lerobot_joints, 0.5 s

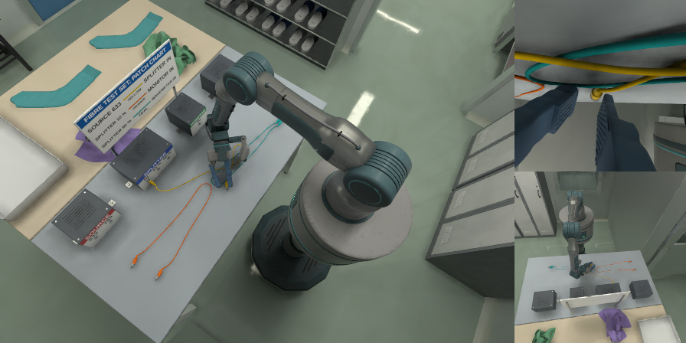R joints 8 81 84 -145 -73 20, 422 81 24, -59 64 -48, -79 -60 16, 28. Torso joints 398. Base. Camera 202 390 1082, 13 -37 -92, -86 -50 8
{"j1.pos": 8.4, "j2.pos": 81.1, "j3.pos": 84.0, "j4.pos": -144.7, "j5.pos": -72.8, "j6.pos": 20.3, "grip.pos": 31, "t1.pos": 397.5, "forward.pos": 0.0, "left.pos": 0.0, "turn_left.pos": 0.0}

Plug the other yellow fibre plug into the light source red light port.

{"j1.pos": 8.0, "j2.pos": 82.8, "j3.pos": 81.9, "j4.pos": -145.2, "j5.pos": -73.2, "j6.pos": 22.3, "grip.pos": 10, "t1.pos": 397.1, "forward.pos": 0.0, "left.pos": 0.0, "turn_left.pos": 0.0}
